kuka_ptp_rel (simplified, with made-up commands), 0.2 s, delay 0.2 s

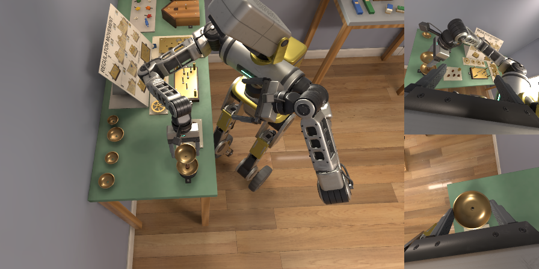R joints 70 24 -62 109 -113 94 27, 438 -9 177, 24 29 -93, 76 -65 0, 80. L joints 72 50 -16 144 -69 76 46, 249 68 406, 23 -85 -47, -84 -42 34, 110. Torso joints 412. Base. Camera 689 332 1118, -33 -33 -88, -70 72 -1

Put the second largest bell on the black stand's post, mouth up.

R: PTP_REL {A1 -1.49, A2 0.35, A3 -1.04, A4 0.04, A5 -1.56, A6 -1.46, A7 -0.31}
R: GRIP(70.8)
